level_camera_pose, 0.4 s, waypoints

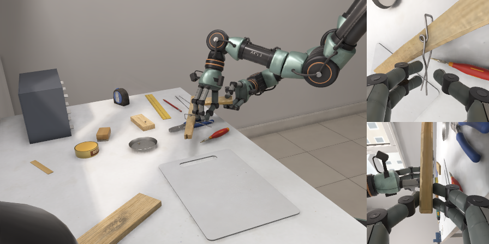R 133 459 1271, -59 -1 -81, 0 100 -2, 9, tips 0 -14 145, 12 12 146, -12 12 146. L 40 452 1114, -25 91 -34, 61 42 67, 14, tips 0 16 145, 12 -15 147, -12 -15 147. Camera 1302, -2 39 92, 100 6 0
R533615568441499419500600498009t500500500i500500500m500500500 L510613528475591466561542567014t500500500i500500500m500500500

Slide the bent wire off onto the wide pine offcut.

R533615568441499419500600498000t500525486i500482492m500483493 L509615528472591469565542564014m500500499
